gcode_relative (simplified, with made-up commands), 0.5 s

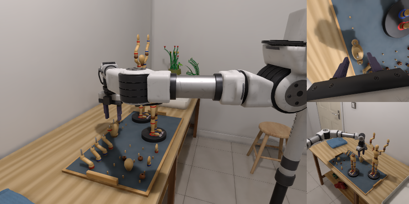R 835 -180 117, -1 -1 -100, -100 -1 1, 54. Base. Camera 395 523 486, 30 -89 -34, -94 -33 1

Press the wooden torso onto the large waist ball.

G91 G1 X-0.1 Y-0.7 Z-51.8
